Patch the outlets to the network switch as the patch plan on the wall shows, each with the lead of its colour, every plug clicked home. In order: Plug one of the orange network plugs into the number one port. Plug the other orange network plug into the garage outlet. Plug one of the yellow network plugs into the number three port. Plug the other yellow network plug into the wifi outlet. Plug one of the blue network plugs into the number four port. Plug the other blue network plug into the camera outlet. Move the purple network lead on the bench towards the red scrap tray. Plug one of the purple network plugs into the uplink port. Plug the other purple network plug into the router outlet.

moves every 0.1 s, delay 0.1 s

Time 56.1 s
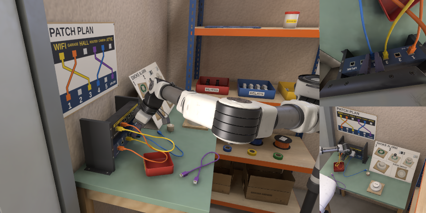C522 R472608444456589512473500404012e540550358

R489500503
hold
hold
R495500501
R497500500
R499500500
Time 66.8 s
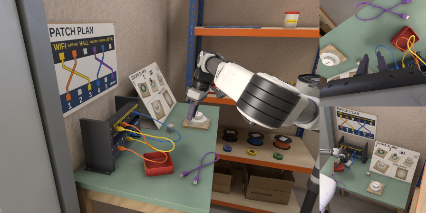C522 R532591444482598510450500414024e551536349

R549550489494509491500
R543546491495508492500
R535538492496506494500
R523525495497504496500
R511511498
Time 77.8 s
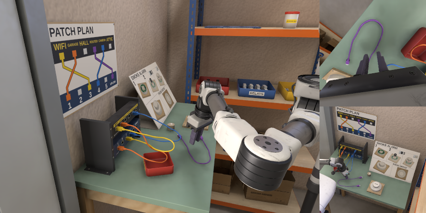C522 R532613443484597518427500432024e550566342

R482500555511525507500e482517525
R483501553511525506500e484517526
R487504545510521504500e488518521
R490504535508516503500
R494502520505509502500
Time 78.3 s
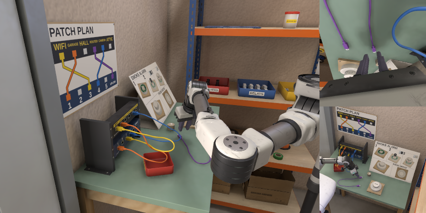C522 R524613468486591540406500466024e541573355

hold
hold
hold
hold
R499511500500498499500
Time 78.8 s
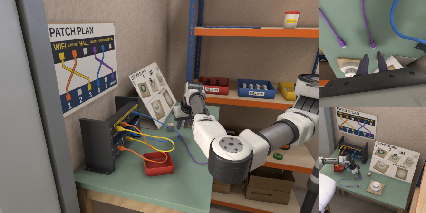C522 R523613471487589543404500472024e540575358

R498522501499496499500
R497528501499496500500
R497526501499496500500
R498521500e501506500
R499514500e500501501
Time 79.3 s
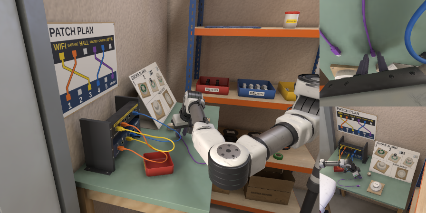C522 R522625472485590542406500466024e540581358

R500507499e500500501
Re500501501
hold
hold
R500503500499500499476
hold
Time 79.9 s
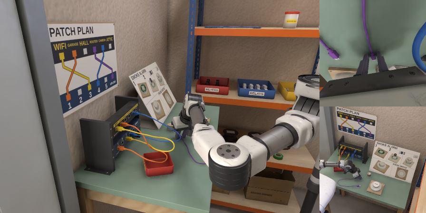C522 R522626471485589542406500466024e540581358

hold
hold
hold
R501503500
hold
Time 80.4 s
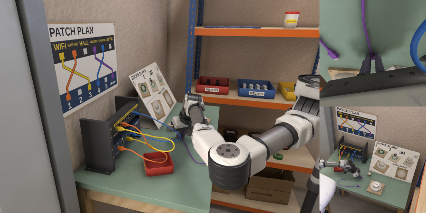C522 R521626471485590541406500466012e540580358

hold
R500488500500498499500
R497474501500494499500
R488466502500485500500
R480470502500477500500
R473478500500472501500
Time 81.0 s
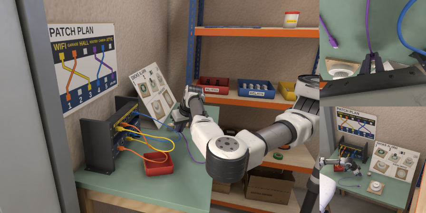C522 R517615472478590538414500449012e538575361

R470485497500470501500e493486511
R468489494500470501500e494487510
R466489491500470500500e494488511
R463490487500470500500e495488510
R461489485500472500500e495488509
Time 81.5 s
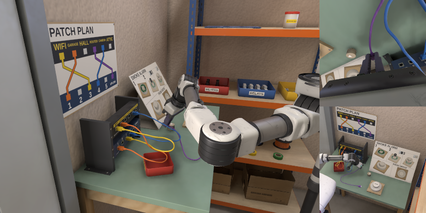C522 R502609468463590523447500415012e535570366

R462493484500479501500
R466500484500487501500
R470503487500493501500
R476507489500497500500
R486506494
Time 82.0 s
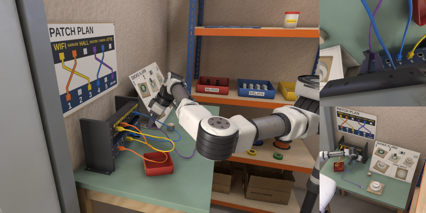C522 R485607461457590512473500404012e534567368

hold
hold
hold
hold
R495500501
R490499503
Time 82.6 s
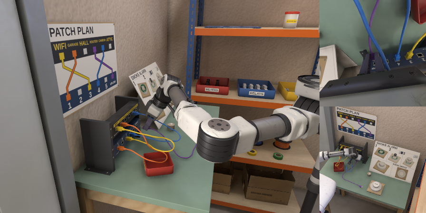C522 R483609460457590512473500404012e534568368

R489499504500499500500
R491500503e498496505
R493500502
R495500501
R495501502
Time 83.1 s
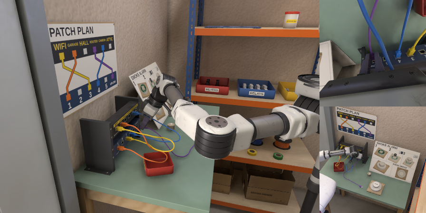C522 R478608461457590512474500404012e533567370

R494500502
R493500502
R491500502
R489500503
R489500503
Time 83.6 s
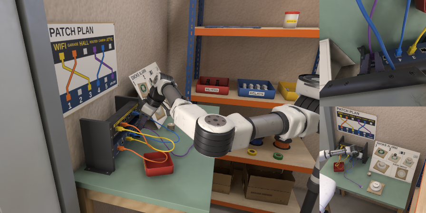C522 R477608461458590511474500404012e532567372

hold
hold
hold
hold
hold
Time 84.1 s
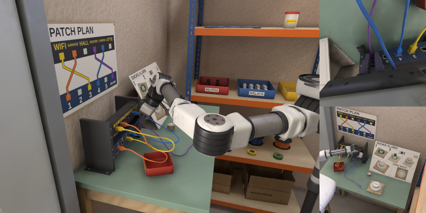C522 R476608462459590511474500404012e532567373

R494500501
R497500501
R499500500
R501500500
hold
R501500500
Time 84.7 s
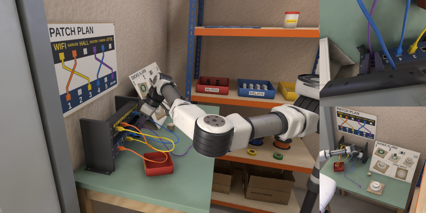C522 R476608462457590512474500404012e532568372

hold
hold
R502500499500500500512
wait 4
R500500500
R503494500500502500500
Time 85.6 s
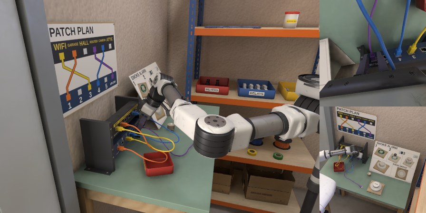C522 R476608461457590512474500404024e533568371

R509482500500505500500e502489493
R520474502500512500500
R532475507500520500500
R540482511500526500500
R544488515500529500500
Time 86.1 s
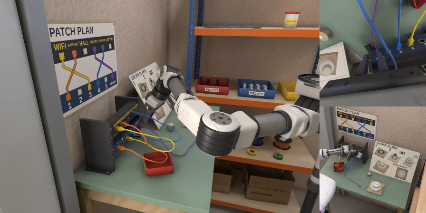C522 R486599463460590520454500411024e534564368

R545493515500530500500e504504490
R545496514501530500500e504505492
R543499511501530499500e504508492
R541502509500531499500e503512494
R539507507500531500500e503514496
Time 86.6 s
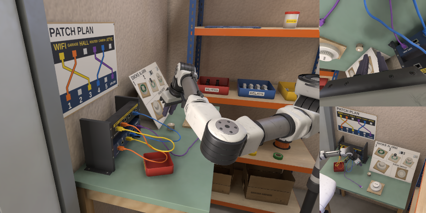C522 R508596470476589538416500446024e536566363

R537510505500531500500e503516496
R536513502500530499500e504518494
R535515500500530499500e504520495
R533516499500531500500e503519498
R533517498500531500500e502518501
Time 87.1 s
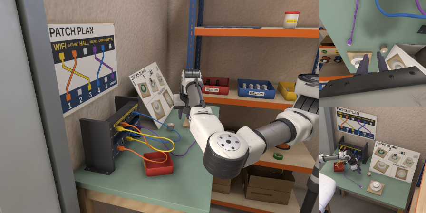C522 R527602472499589545400500497024e538574361

R533517497500530500500e502517501
R533517497500530500500e501514504
R532517497500530500500e500514506
R531516497500529499500e499513508
R523512497500522499500e499510507
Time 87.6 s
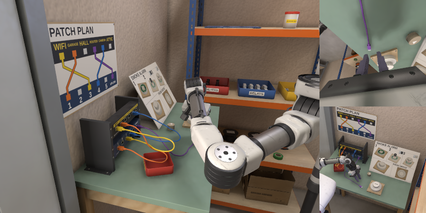C522 R543611471522589540412500548024e539583362

R512506499500511500500e499504504
R503502499500503500500
R500500500
hold
hold
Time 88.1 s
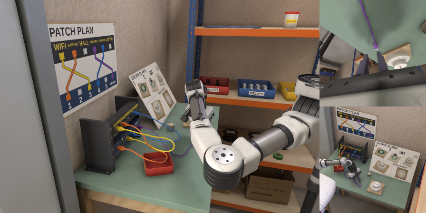C522 R548613471528589536421500561024e538585364

R498511507499498501500
R497522513499497501500
R498528512499497501500
R499526506
R500520501e503507499
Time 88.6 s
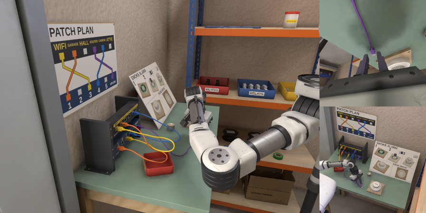C522 R547623475526590536419500558024e538590367

R500514500
R500507500
hold
hold
R500503500499500500476
hold
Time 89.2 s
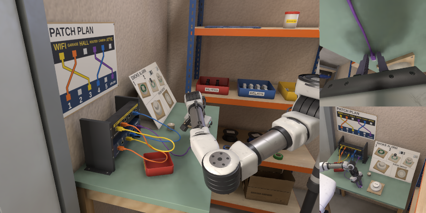C522 R547626475526590536419500558024e539591366

hold
hold
hold
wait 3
R499488501500497500500
R496472501500492500500
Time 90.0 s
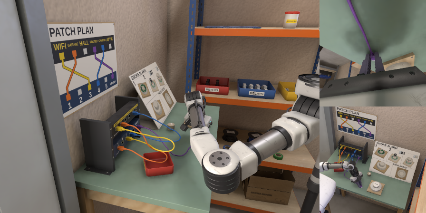C522 R547626475525590536418500558012e539590366

R486460501500484500500e495478497
R476459500500477500500e496474495
R468462500500472500500e497475495
R465465500500470500500e498476494
R464468497500469500500e499476493
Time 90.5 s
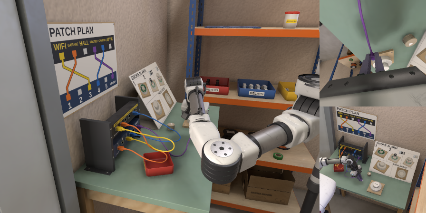C522 R538609475513590541405500531012e537581365

R464469492501469500500e501476492
R464470487501469500500e503478490
R464471482500469500500e505475487
R464472476500469500500
R464474472500469500500
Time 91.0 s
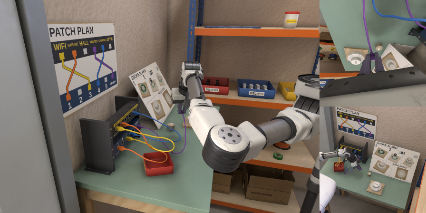C522 R520593470490590543403500477012e538568360

R464476469500469500500
R464476468500469500500e509476487
R464479468499470500500
R463484469499470500500
R462495470500469500500
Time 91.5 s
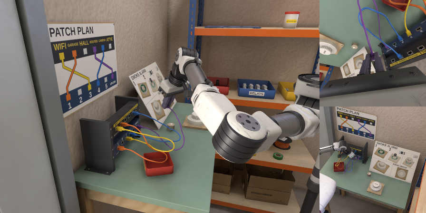C522 R500579452468590530432500426012e542555353

R462507471500470501500e503493497
R464516479500475501500e500496501
R467519488500482500500
R473520498500489500500
R479518502499494500500
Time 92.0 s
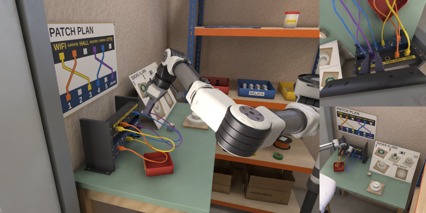C522 R484583442458590515468500405012e542554353

R489511503499497501500
hold
R500500501
hold
R499500501
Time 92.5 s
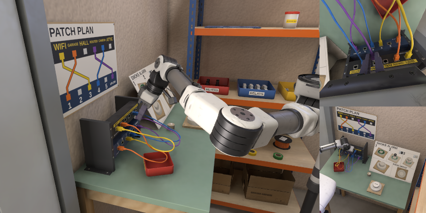C522 R478588442457590511474499404012e540556356

R496500502
R492500503
R490500503
R491500502
R493500502
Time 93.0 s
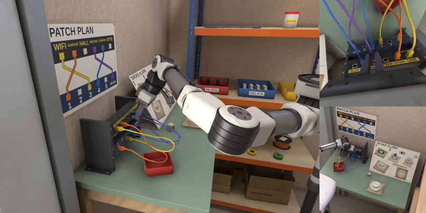C522 R476588443457590511473500404012e539556358

R495500502
R495500502
R494500501
R493500501
R491500502501500500500
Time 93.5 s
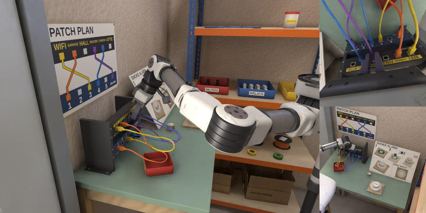C522 R473588444458590511473500404012e538556360

R489500503
R489500503e498496505
Re499495503
hold
hold
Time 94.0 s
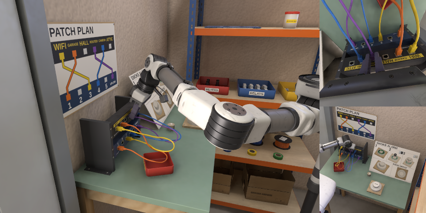C522 R471588444459591511473500404012e537555362

hold
R495500501
R497500501
R499500500
R501500500
R502500499
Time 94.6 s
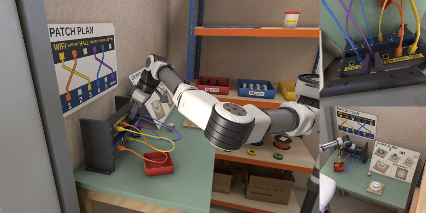C522 R471588444458590512473500404012e538555361

hold
hold
R502500500499500499512
hold
hold
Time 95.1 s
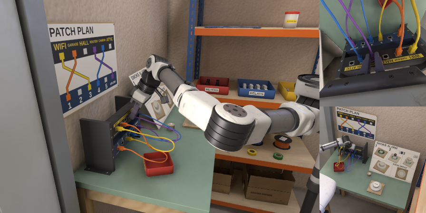C522 R471588444457590512474500404012e538556361

R502500499
hold
R501500499500500500500
R501498500
R504490499
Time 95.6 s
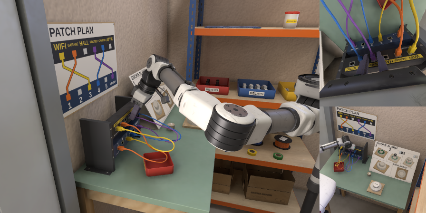C522 R472588444458590512473500404024e538555360

R509479497
R515472495
R519469494
R524469493e509482490
R529468492e511481488
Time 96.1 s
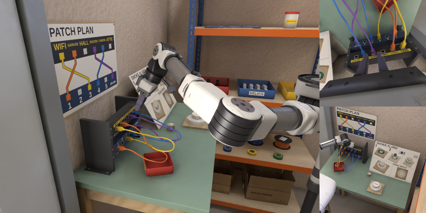C522 R478577442457590512473500404024e540551359

R533468490e512483487
R534469490e512485487
R529473491e510487490
R522479493e508489493
R513488496
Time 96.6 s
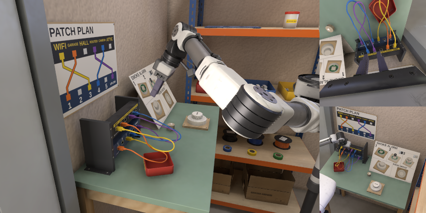C522 R495561437457590512474500404024e546542352

hold
hold
hold
hold
hold
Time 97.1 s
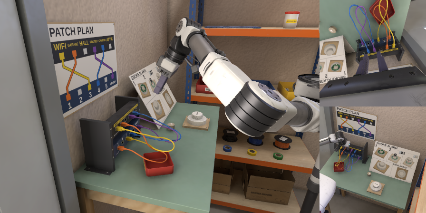C522 R496559437458590511473500404024e547541352

hold
hold
hold
hold
hold
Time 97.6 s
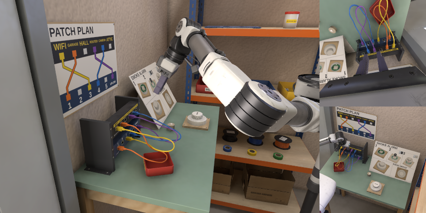C522 R496560437458590511473500404024e547541352

done
